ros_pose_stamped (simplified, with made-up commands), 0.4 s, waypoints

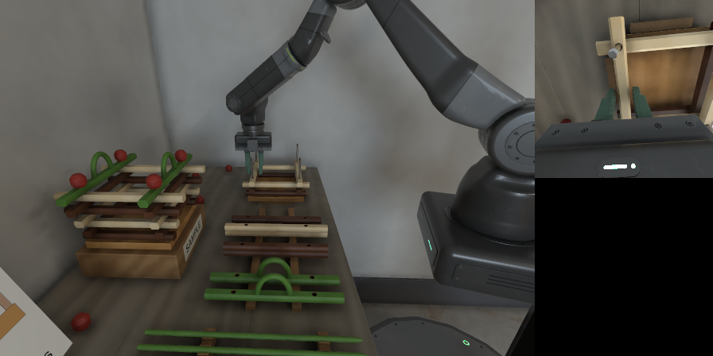R 647 -152 69, 0 0 -100, -96 -29 0, 27. Base. Camera 331 597 397, 31 -86 -40, -94 -34 -1
pose: {position: {x: 0.6471, y: -0.1519, z: 0.0692}, orientation: {x: 0.803, y: -0.596, z: 0.000, w: 0.001}}
gripper: {position: 0.0270}
base: {forward: 0.0000, left: 0.0000, turn_left: 0.000}

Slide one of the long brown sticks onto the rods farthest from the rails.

pose: {position: {x: 0.6383, y: -0.1407, z: 0.1348}, orientation: {x: 0.861, y: -0.509, z: -0.001, w: 0.001}}
base: {forward: 0.0001, left: 0.0000, turn_left: 0.000}
